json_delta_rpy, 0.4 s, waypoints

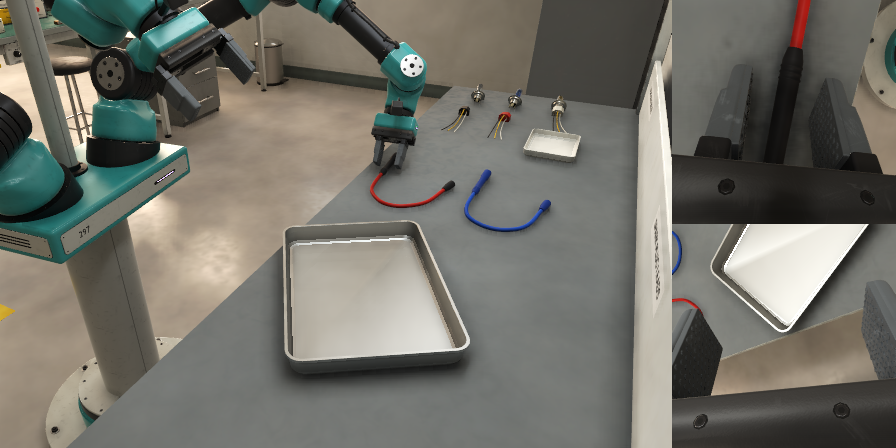R 587 -264 315, 73 -5 -69, -31 -91 -26, 94. L 715 216 26, -2 -62 -79, -100 3 0, 40. Camera 984 -888 528, -29 81 -51, 94 34 0

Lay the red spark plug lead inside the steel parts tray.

{"left": {"position": {"x": 0.2, "y": -0.2, "z": -4.3}, "grip": 0.00}}
